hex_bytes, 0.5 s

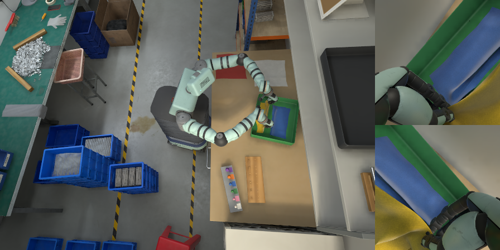R 361 1502 562, -8 100 2, 96 9 -28, 0, tips 15 30 103, 18 43 103, 3 37 105. L 415 1502 740, -8 100 3, -96 -9 27, 0, tips 16 -31 104, 18 -42 105, 4 -33 103. Base. Camera 1592, -12 92 37, 99 13 0

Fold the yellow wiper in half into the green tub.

8069018FE8608037FFFFF8008008008008008008008008008006FF8F67A3802802FFF800800800800800800800800800800800800
